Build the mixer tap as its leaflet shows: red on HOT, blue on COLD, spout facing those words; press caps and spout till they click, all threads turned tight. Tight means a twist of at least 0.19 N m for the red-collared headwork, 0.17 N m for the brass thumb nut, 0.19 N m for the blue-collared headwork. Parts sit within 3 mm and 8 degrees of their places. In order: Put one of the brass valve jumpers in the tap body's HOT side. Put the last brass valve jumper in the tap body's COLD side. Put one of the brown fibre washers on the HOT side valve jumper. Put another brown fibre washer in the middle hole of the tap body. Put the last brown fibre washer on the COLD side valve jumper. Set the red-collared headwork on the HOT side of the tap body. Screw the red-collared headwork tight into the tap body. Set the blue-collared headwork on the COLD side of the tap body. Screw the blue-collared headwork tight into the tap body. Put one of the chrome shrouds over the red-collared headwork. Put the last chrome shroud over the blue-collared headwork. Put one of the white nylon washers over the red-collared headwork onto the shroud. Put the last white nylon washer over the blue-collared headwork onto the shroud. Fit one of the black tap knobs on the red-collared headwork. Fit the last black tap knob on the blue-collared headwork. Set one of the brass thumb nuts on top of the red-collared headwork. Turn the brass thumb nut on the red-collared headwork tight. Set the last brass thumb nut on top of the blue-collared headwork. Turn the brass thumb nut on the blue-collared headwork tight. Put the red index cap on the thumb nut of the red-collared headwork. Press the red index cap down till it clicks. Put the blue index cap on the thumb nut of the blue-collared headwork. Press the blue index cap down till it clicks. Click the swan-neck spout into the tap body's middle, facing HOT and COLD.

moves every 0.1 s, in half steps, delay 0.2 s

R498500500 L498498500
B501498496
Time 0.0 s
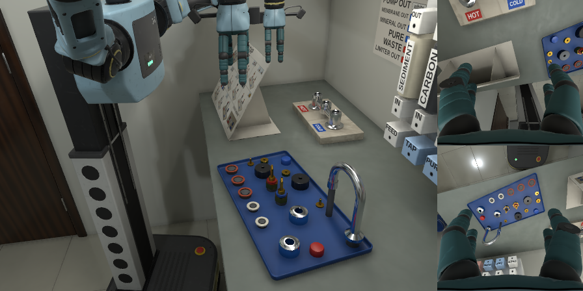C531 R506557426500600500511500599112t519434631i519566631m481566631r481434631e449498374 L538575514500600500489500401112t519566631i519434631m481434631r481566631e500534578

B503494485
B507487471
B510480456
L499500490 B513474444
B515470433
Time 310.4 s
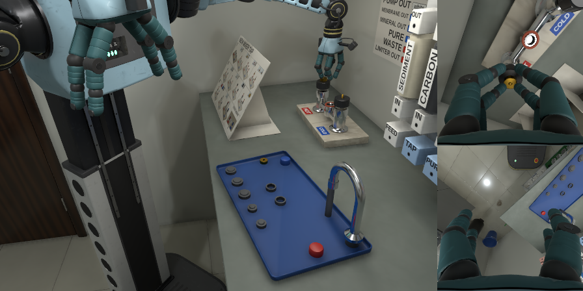C531 R469536353500600500561500580112t519434631i519566631m481566631r481434631e394478338 L591605538500600500429500430011t519514631i519486631m481486631r481514631e518525535

L502498521502358501500
L498498522502358499500
L494498521501358498500
L488498520501358498500
L484498519500358500500
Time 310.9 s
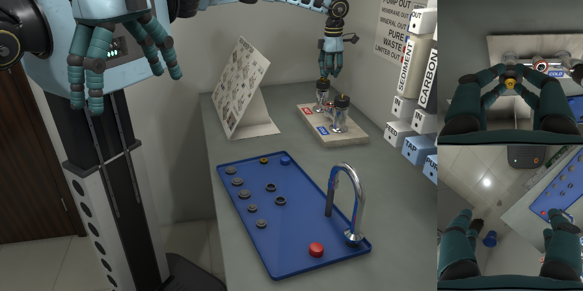C531 R469536353500600500561500580112t519434631i519566631m481566631r481434631e394478338 L592605542500600500517500401011t519514631i519486631m481486631r481514631e520526533

L481498517500356500500
L478498513500356500500
L477498508500356500500
Re502498501 L476498504500358500500e482494514
L475498501500358500500e481496516
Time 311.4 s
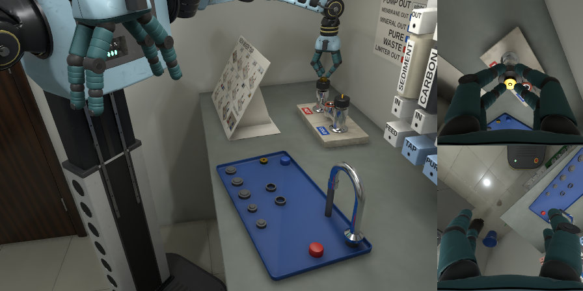C531 R469536353500600500561500580112t519434631i519566631m481566631r481434631e394478337 L590605545500600500591500458011t519514631i519486631m481486631r481514631e518524535

L474498497500358500500
L475498493499358502500
L477498487499358502500
L480498484500358500500
L484498481500358500500
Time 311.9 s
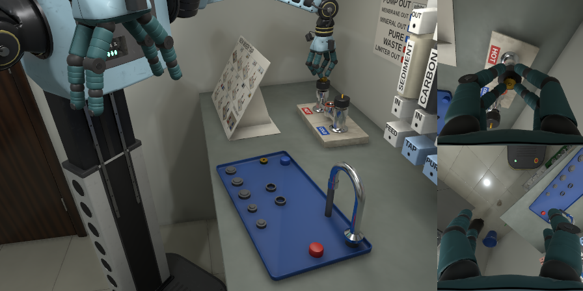C531 R469536353500600500561500580112t519434631i519566631m481566631r481434631e394478338 L585605545500600500586500550011t519514631i519486631m481486631r481514631e514523538

L487498480500356500500
L491496479500356500500
L496498476500356500500
L500498477500358500500
L504498478498358499500e507508498
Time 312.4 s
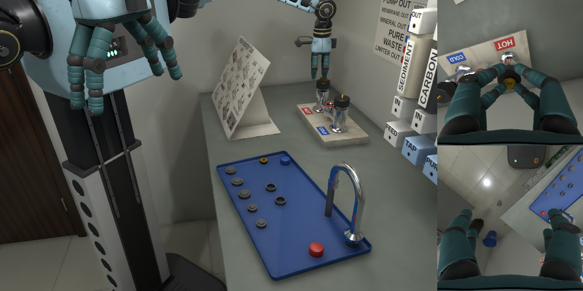C531 R469536353500600500561500580112t519434631i519566631m481566631r481434631e394478338 L583605541500600500508500600011t519514631i519486631m481486631r481514631e512521539

L508498479498358499500
L511498482498358499500
L513498485500364500500
L509498490500400500500
L506498493500442500500
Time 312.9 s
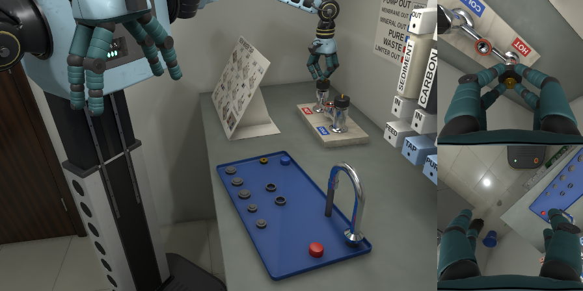C531 R469536353500600500561500580112t519434631i519566631m481566631r481434631e394478338 L585605537500600500423500564011t519514631i519486631m481486631r481514631e513521538

L501498498
hold
hold
hold
L496504499
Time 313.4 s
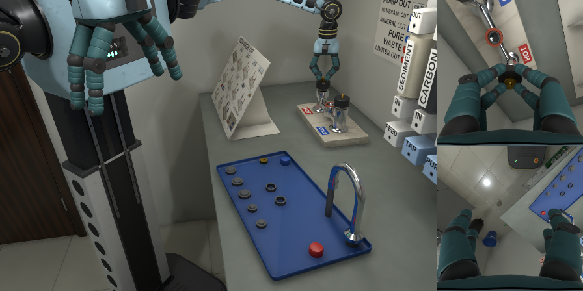C531 R469536353500600500561500580112t519434631i519566631m481566631r481434631e394478338 L586605536500600500406500534011t519514631i519486631m481486631r481514631e515522537

L496510501500506500500
L491512504501542498500
L485508508501584498500
L482506512501618498500
L481506516500636500500
L484506519499642502500
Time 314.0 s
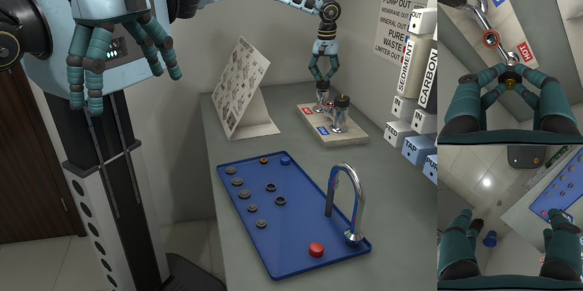C531 R469536352500600500561500580112t519434631i519566631m481566631r481434631e394478338 L586606537501600500413500549011t519514631i519486631m481487631r481514631e514522538

L488506522499644502500m500499501e495504505
L492506523499644502500e499506502
L496506524499644502500e502510501
L502506523502644501500
L504506522502644501500
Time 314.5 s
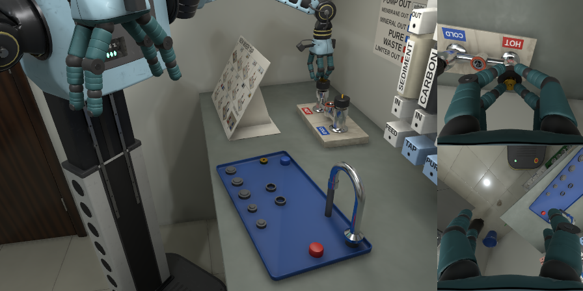C531 R469537353500600500561500580112t519434631i519566631m481566631r481434631e394478338 L583606540501600500486501599011t519514631i519486631m481486631r481514631e512521539

L509506519502644501500
L514506518502644501500m500498501
L517506515502644501500
L518506511502644501500m500498502r500500501
L519506507502644501500
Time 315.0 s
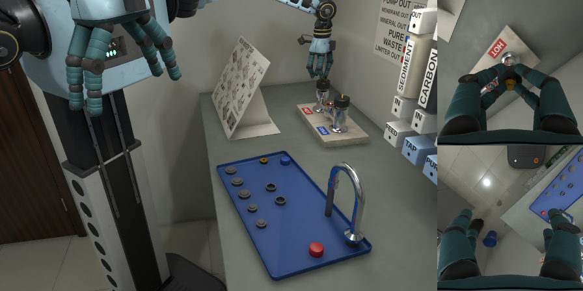C531 R469536352500600500561500580112t519434631i519566631m481566631r481434631e394478338 L585606544501600499573500568011t519514631i519486631m481487631r481514631e514522538

L520506501502644501500
L521506498502644501500
L521506493502644501500
L517506490500644500500m500497501
L516506486501646498500
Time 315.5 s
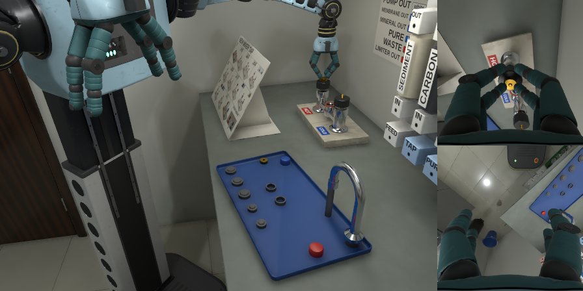C531 R469536352500600500561500580112t519434631i519566631m481566631r481434631e394478338 L589606545500600499598500479011t519514631i519486631m481487631r481514631e518525535

L511506482501646498500m500496501
L508506479501646498500
L504506478501644498500
L500506477500644500500
L496506478500644500500
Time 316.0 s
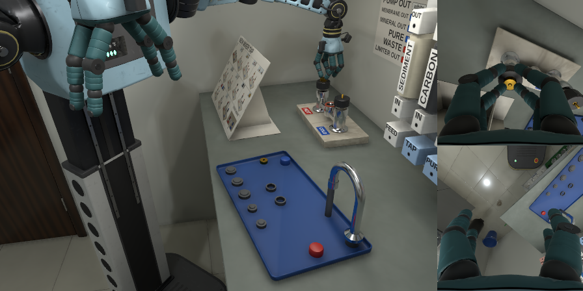C531 R469536352500600500561500580112t519434631i519566631m481566631r481434631e394478338 L592606542500600500538500408011t519514631i519486631m481486631r481514631e520526533

L491506479500644500500r500500499
L486506482500644500500
L484506483498644499500
L481506486498644499500
Re500500500 L480504490498638499500e482496514
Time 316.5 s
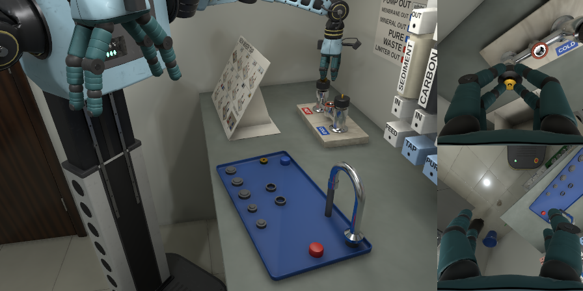C531 R469536352500600500561500580112t519434631i519566631m481566631r481434631e394478338 L591606538499600501446500416011t519514631i519486631m481486631r481514631e520526534

L483498493498602499500r500500501
L489492495498560499500
Lm500497502
hold
Lm500501499
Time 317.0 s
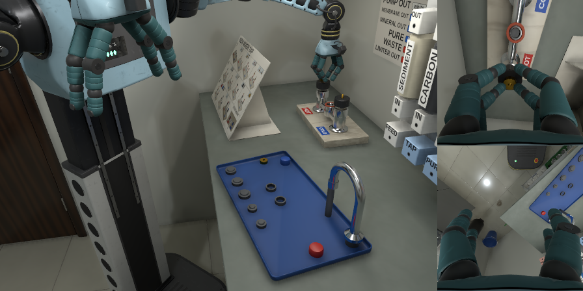C531 R469536353500600500561500580112t519434631i519566631m481566631r481434631e394478338 L589606536501600501402501479011t519514631i519486631m481485632r481514631e516524536

Lm500503498
L496496499
hold
L500498500500494500500
L505498504500458500500
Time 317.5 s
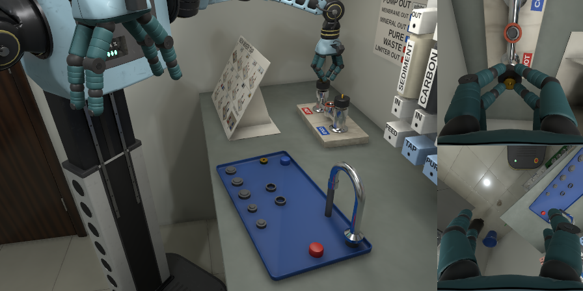C531 R469536353500600500561500580112t519434631i519566631m481566631r481434631e394478338 L588605536500600500401500483011t519514631i519486631m481485631r481514631e516524537

L511498505500416500500
L514496508500382500500
L514498510500366500500
L512498516500360500500
L510498517500358500500
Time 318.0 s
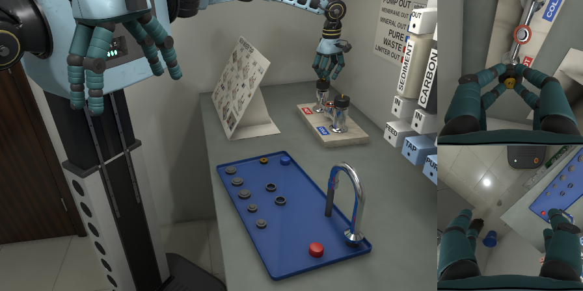C531 R469536353500600500561500580112t519434631i519566631m481566631r481434631e394478338 L590605537500600500413500451011t519514631i519486631m481486631r481514631e517525535

L505498520500358500500
L502498521502358501500
L496498522502358501500
L494498521502358499500
L488498522502358499500
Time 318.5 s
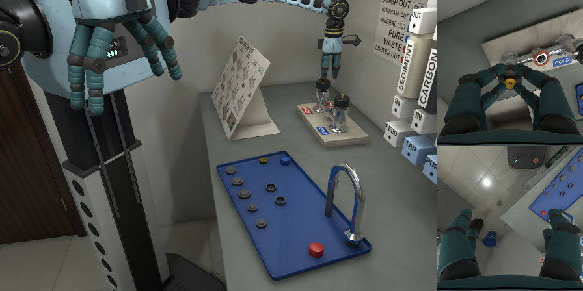C531 R469536353500600500561500580112t519434631i519566631m481566631r481434631e394478338 L592605540499600500489500401011t519514631i519486631m481486631r481514631e520526533

L484498519501358498500
L481498516500358500500
L478498513500358500500
L477496508500358500500
L476498506500358500500
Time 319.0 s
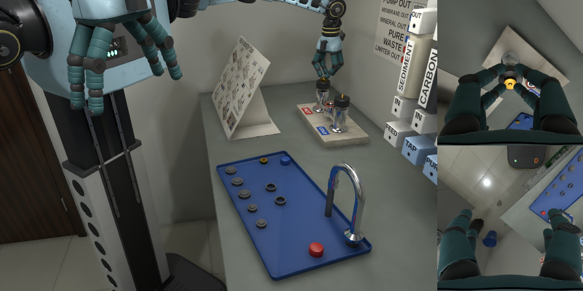C531 R469536353500600500561500580112t519434631i519566631m481566631r481434631e394478338 L591605544500600500575500434011t519514631i519486631m481486631r481514631e519525534

L475496501500358500500e481492517
L474498497500358500500e479492517
L475498491500358500500e479494515
L478498488500358500500e484494512
L481498484500356500500
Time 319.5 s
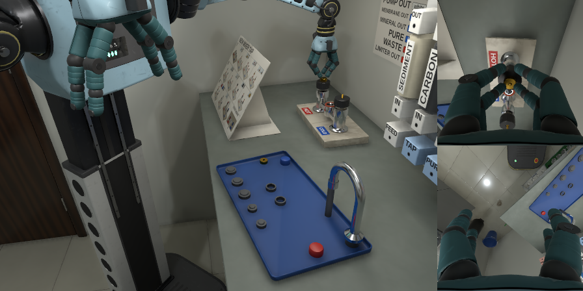C531 R469537353500600500561500580112t519434631i519566631m481566631r481434631e394478338 L587605545500600500597500523011t519514631i519486631m481486631r481514631e515523537

L484498481500356500500
L487498480500356500500
L489498478498358499500
L494498478498358499500
L498498477498358499500
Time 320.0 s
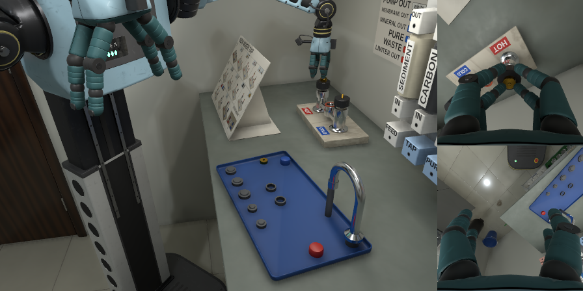C531 R469536353500600500561500580112t519434631i519566631m481566631r481434631e394478338 L584605543500600500536499593011t519514631i519486631m481486631r481514631e512521539

L504498478500358500500
L508498479500364500500
L506498485500400500500
hold
L499498498498476499500
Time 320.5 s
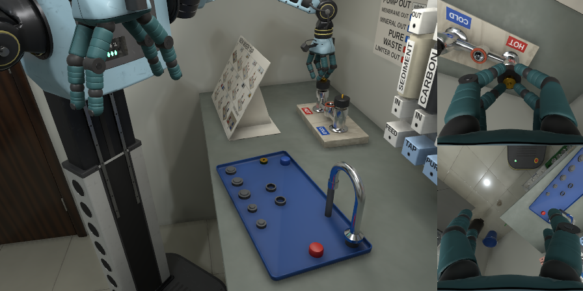C531 R469536353500600500561500580112t519434631i519566631m481566631r481434631e394478338 L584605538500600500445500583011t519514631i519486631m481486631r481514631e513521539

hold
hold
hold
L498504499
L498510499500508500500
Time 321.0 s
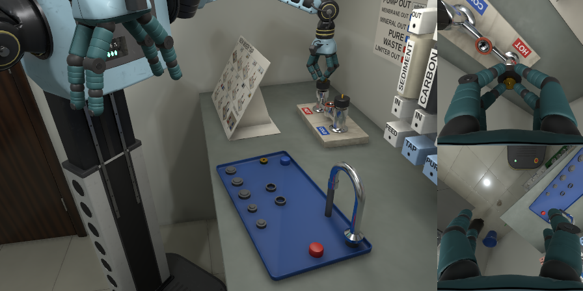C531 R469536353500600500561500580112t519434631i519566631m481566631r481434631e394478338 L584605537500600500426500567011t519514631i519486631m481486631r481514631e513521538

L493510504502544501500
L489508509502586501500e496506505
L487506515502622501500
L490506520500640500500m500500501
L494506523500646500500
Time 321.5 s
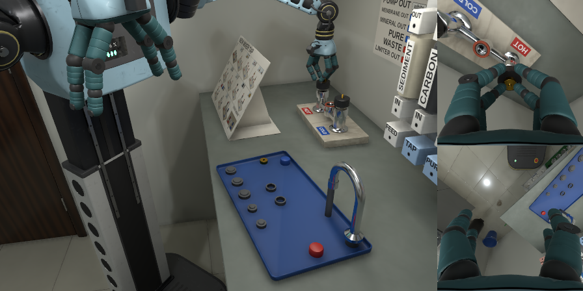C531 R469536353500600500561500580112t519434631i519566631m481566631r481434631e394478338 L584606538500600500438500578011t519514631i519486631m481486631r481514631e513521538

L497506524499648502500
L502506523499648502500r500501500
L507506521501648502500
L511506520500648500500
L516506517500648500500m500499501
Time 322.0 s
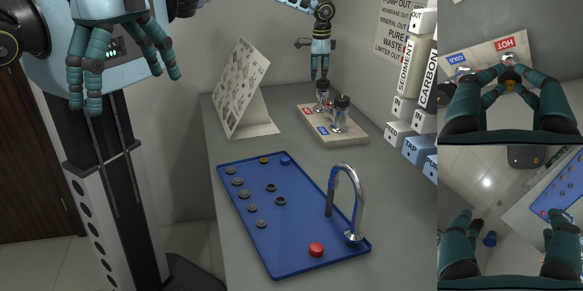C531 R469537353500600500561500580112t519434631i519566631m481566631r481434631e394478338 L583606542501600500528500596011t519514631i519486631m481487631r481514631e512521539

L519506514500648500500
L521506508502648501500m500498501
L522510504502648501500r500499500
L521514498502648499500
L521516493502648499500
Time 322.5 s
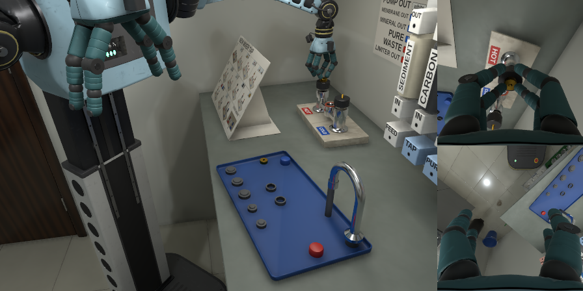C531 R469536353500600500561500580112t519434631i519566631m481566631r481434631e394478338 L586606545500600499595500530011t519514631i519486631m481487631r481515631e516523537

L519518491501642498500
L515518492502606501500m500497502r500499501
hold
hold
hold
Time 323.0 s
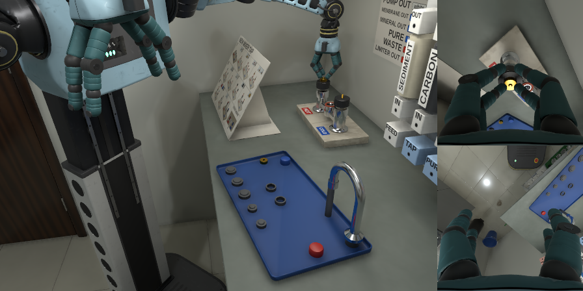C531 R469536352500600500561500580112t519434631i519566631m481566631r481434631e394478338 L590606544500600499580499441011t519514631i519486631m481487630r481514630e519526534

Lm500497502
hold
Lt500496500i500504500m500502501r500496501
Lm500503501
Lm500504500
Lt500497499i500506498m500506498r500493498
